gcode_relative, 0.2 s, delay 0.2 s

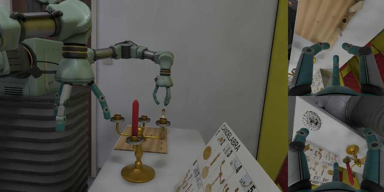R 329 -328 309, 0 0 -100, 0 100 0, 142, tips 0 -82 147, 71 41 147, -71 41 147. L 550 330 229, -1 0 -100, 47 88 -1, 38, tips 0 27 147, 23 -14 147, -23 -13 147. Base. Camera 551 -845 464, -9 98 -17, 99 10 4

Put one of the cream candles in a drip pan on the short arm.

T2 G91 G1 X-0.6 Y1.0 Z-15.3 A0.0 B0.0 C0.0 S37.7
